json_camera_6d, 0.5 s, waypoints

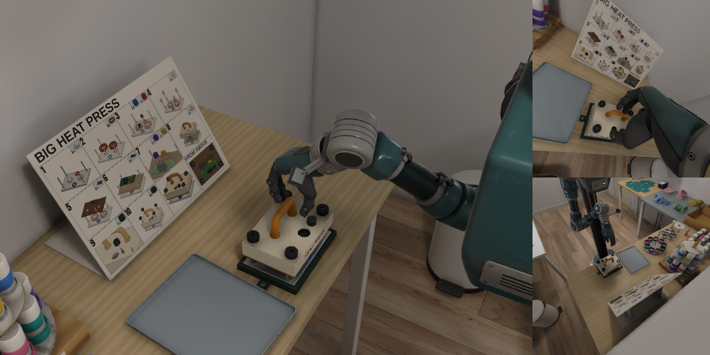R 47 44 1149, 0 74 67, -69 -48 53, 40, tips 15 19 124, 24 74 125, 6 75 125, -10 41 64, -22 39 57. Base. Camera 1024, -1 -75 -66
{"arm": {"position": [0.047, 0.044, 1.149], "rotation": [-0.719, 0.463, -0.518, -0.695, -0.481, 0.535], "gripper": 0.040, "thumb": [0.015, 0.019, 0.124], "index": [0.024, 0.074, 0.125], "middle": [0.006, 0.075, 0.125], "ring": [-0.010, 0.041, 0.064], "little": [-0.022, 0.039, 0.057]}, "base": [0.000, 0.000, 0.000]}

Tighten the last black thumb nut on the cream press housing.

{"arm": {"position": [0.047, 0.029, 1.136], "rotation": [-0.720, 0.465, -0.516, -0.694, -0.479, 0.537], "gripper": 0.041, "thumb": [0.015, 0.019, 0.124], "index": [0.024, 0.074, 0.125], "middle": [0.006, 0.075, 0.125], "ring": [-0.010, 0.040, 0.066], "little": [-0.021, 0.039, 0.059]}, "base": [0.000, 0.000, 0.000]}
